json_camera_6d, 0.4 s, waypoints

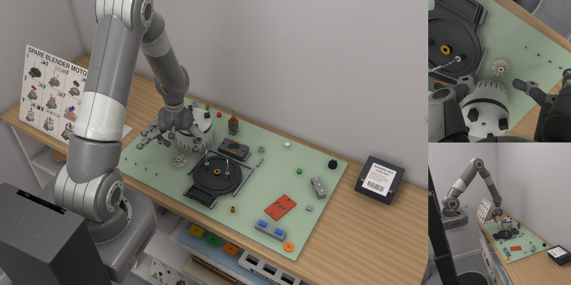R -120 10 1497, 1 69 73, -99 -9 9, 70, tips 0 -57 176, 30 124 157, 0 36 164, -30 125 157. Base. Camera 1197, -2 -68 -73
{"arm": {"position": [-0.120, 0.010, 1.497], "rotation": [-0.127, 0.722, -0.680, -0.992, -0.086, 0.094], "gripper": 0.070, "thumb": [0.000, -0.057, 0.176], "index": [0.030, 0.124, 0.157], "middle": [0.000, 0.036, 0.164], "ring": [-0.030, 0.125, 0.157]}, "base": [0.000, 0.000, 0.000]}

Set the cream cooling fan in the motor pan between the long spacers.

{"arm": {"position": [-0.126, 0.041, 1.535], "rotation": [-0.150, 0.726, -0.671, -0.989, -0.097, 0.116], "gripper": 0.042, "thumb": [0.000, -0.038, 0.161], "index": [0.030, 0.124, 0.157], "middle": [0.000, 0.025, 0.160], "ring": [-0.030, 0.125, 0.157]}, "base": [0.000, 0.000, 0.000]}
